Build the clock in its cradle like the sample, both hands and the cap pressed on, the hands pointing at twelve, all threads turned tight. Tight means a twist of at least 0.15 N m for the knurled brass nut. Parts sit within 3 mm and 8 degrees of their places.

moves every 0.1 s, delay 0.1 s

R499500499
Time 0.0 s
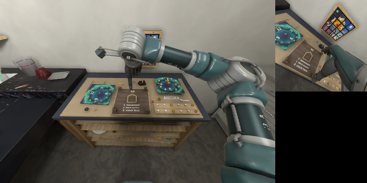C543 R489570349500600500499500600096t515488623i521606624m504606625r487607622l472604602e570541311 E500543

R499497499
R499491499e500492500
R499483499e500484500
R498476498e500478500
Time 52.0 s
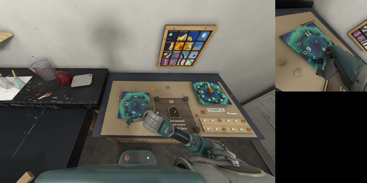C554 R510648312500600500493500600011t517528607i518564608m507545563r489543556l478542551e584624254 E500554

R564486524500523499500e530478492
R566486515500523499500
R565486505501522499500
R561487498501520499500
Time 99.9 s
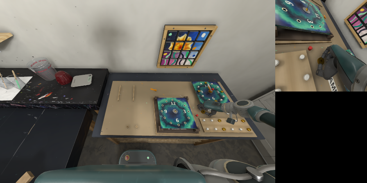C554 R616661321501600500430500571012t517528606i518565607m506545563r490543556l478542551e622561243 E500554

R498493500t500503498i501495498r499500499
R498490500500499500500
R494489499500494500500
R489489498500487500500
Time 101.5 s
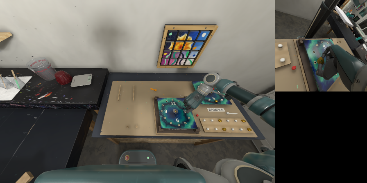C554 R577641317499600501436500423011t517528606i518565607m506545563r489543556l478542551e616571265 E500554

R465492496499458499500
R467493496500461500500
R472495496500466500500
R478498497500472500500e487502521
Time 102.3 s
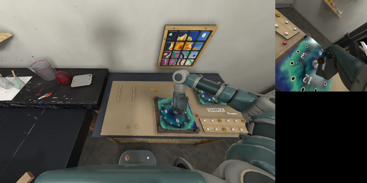C554 R560639315500600500508500400011t517528606i518565607m506545563r489543556l478542551e607575282 E500554

Re500500500
hold
hold
R499499499
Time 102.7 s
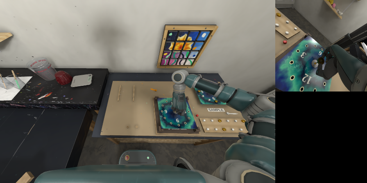C554 R560639316500600500508500400011t517528606i518565607m506545563r489543556l478542551e607575282 E500554

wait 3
R500501501
R500502501
R500504500
R499505499
R499506499
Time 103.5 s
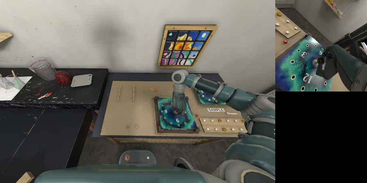C554 R560641316500600500508500400011t517528606i518565607m506545563r489543556l478542551e606575282 E500554

R499506499
R499505499
R499505499
R499505499
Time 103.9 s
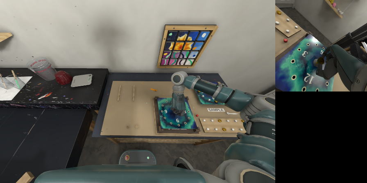C554 R560643316500600500508500400011t517528606i518565607m506545563r489543556l478542551e606576282 E500554

R499505499
R499505499
R499505499
R499504499
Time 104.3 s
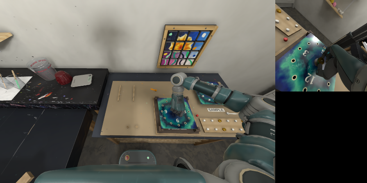C554 R560645316500600500508500400011t517528606i518565607m506545563r489543556l478542551e606577282 E500554

R499503499
R499502499
R499502499
R499502499
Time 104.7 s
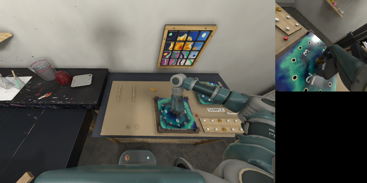C554 R560647316500600500508500400011t517528606i518565607m506545563r489543556l478542551e605578282 E500554

R499502499
hold
hold
hold
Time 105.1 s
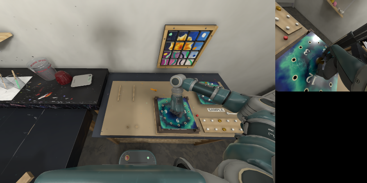C554 R560648316500600500508500400011t517528606i518565607m506545563r489543556l478542551e605578282 E500554

R499500500500508500500t500505498i501492497
R499500500500518500500t500510496i502488495r500500501
R500500500500534499500t500511495i502487494
R500500501500548500500t501513494i502486493r500501500
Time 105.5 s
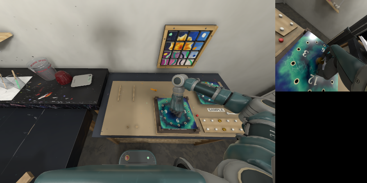C554 R560648316500600500492500400011t517528606i518565607m506545563r489543556l478542551e606578281 E500554

R500500501500556500500e519492471
R501500501501558500500
R501500501501558500500i503486493
R501500501500558500500
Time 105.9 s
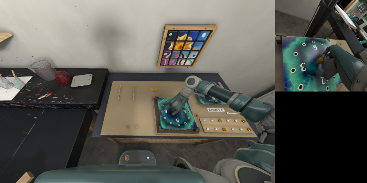C554 R560648317501600500424500435011t517528606i517565607m506545563r490543556l478542551e613576271 E500554

R502499501500557501500
R502499501501557500500
R502499500501553500500
R502500499501549500500
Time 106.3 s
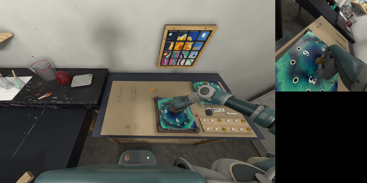C554 R561648318501600500402501518011t517528606i519565607m506545563r490543556l478542551e621567251 E500554

R501500499501543500500
R501499499501536500500
R500499499500531500500
R500499499500528500500
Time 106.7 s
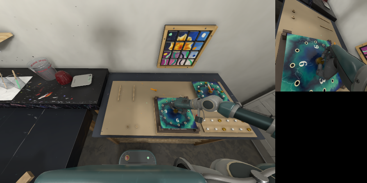C554 R562648318501600500422501562011t517528607i519565607m506545563r490543556l478542551e622562245 E500554

R499499498500526500500
R499500498500526500500
R499500498500527500500
R499500498500530500500
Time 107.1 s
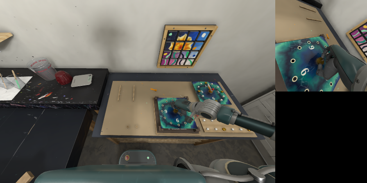C554 R562648317501600499455501589011t517528607i519565607m506545563r490543556l478542551e623560242 E500554

R499500498500534500500
R499500498500543500500
R499500498500551500500e496522521
R499500498501556500500
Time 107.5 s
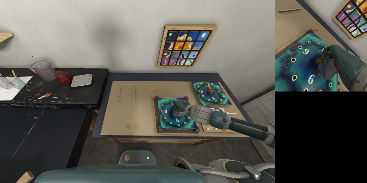C554 R562648317500600499511501599011t517528607i519565607m506545563r490543556l478542551e622566247 E500554

R499500498500558500500
R499501498500558500500
R499501498499556500500
R499500498499547499500
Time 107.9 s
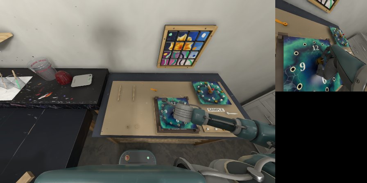C554 R562648316499600501579500561011t516528607i519565608m506545563r490543556l478542551e614583262 E500554

R499501499499538499500
R499501499499533500500e485511522
R498501498499532500500t503513495e490490531
R499501499499531500500e492477535
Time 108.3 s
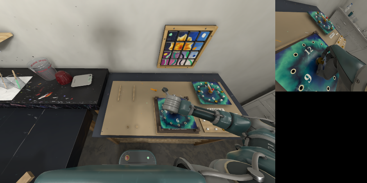C554 R562648316500600501599500516011t517528607i519565608m506545563r490543556l478542551e608588272 E500554

R499501499499527500500e494479528
R500501499499516500500
hold
R500501499
